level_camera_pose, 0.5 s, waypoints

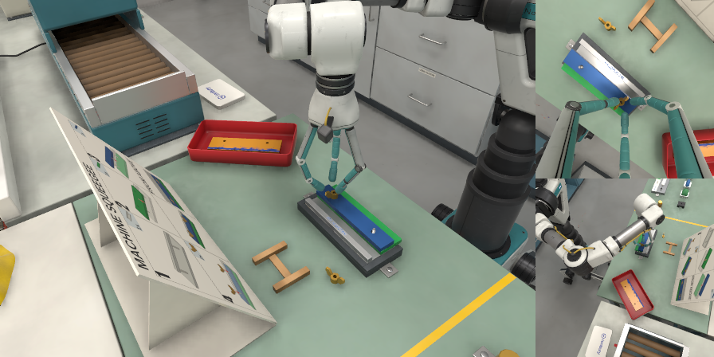R 85 502 554, 0 100 0, -69 0 72, 24, tips 0 -18 200, 16 9 199, -16 9 200. Camera 1427, -5 66 75, 100 7 0
R521626389500600500431500572024t500500500i500500500m500500500

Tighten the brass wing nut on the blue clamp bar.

R521626389500600500408500461024i499500500
